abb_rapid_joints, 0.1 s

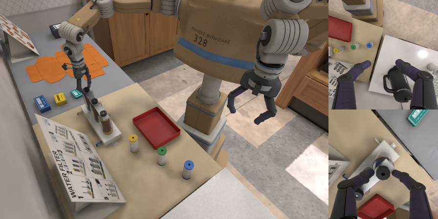R joints 94 53 -117 64 -69 12 -101, 414 -517 178, 0 0 -100, -92 -40 0, 38, tips 0 -28 146, 0 27 147. L joints 137 20 -120 87 -84 44 57, 406 237 463, 0 0 -100, -1 100 0, 54, tips 0 35 146, 0 -35 147. Torso joints 636. Base. Camera 871 255 888, -58 -37 -72, -56 82 4
T_ROB_R: MoveAbsJ [93.7,53.2,-117.1,63.5,-68.6,12.5,-101.0], vmax, fine, tool0;
T_ROB_R: g_MoveTo 37.8;
T_ROB_R: Set_thumb [0.0,-27.5,145.9];
T_ROB_R: Set_index [0.0,26.8,146.6];
T_ROB_L: MoveAbsJ [137.3,20.1,-119.9,86.6,-83.8,43.9,57.3], vmax, fine, tool0;
T_ROB_L: g_MoveTo 53.6;
T_ROB_L: Set_thumb [0.0,35.3,145.6];
T_ROB_L: Set_index [0.0,-34.9,146.5];
Set_torso [635.7];
Set_base [0.0,0.0,0.0];

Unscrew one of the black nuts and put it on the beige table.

T_ROB_R: MoveAbsJ [90.8,53.7,-110.9,62.2,-71.6,9.7,-77.0], vmax, fine, tool0;
T_ROB_R: g_MoveTo 38.0;
T_ROB_R: Set_thumb [0.0,-27.4,145.9];
T_ROB_R: Set_index [0.0,26.2,146.5];
T_ROB_L: g_MoveTo 53.7;
T_ROB_L: Set_thumb [0.0,35.5,145.6];
T_ROB_L: Set_index [0.0,-34.9,146.6];
